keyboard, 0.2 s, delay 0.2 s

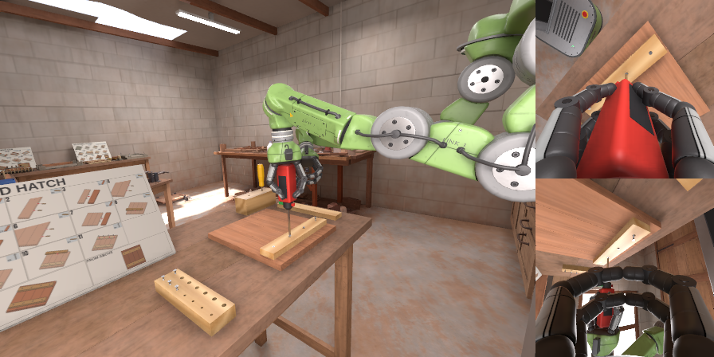R 134 208 862, -10 64 -76, 99 0 -13, 0, tips 18 -8 130, 18 5 130, -18 7 130, -18 -7 130. L 46 192 675, 5 100 2, -100 5 -7, 18, tips 21 16 144, 18 -18 145, -18 -16 145, -18 17 145. Base. Camera 364, -1 21 98, 100 6 0

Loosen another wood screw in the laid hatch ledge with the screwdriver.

L> r4 x15
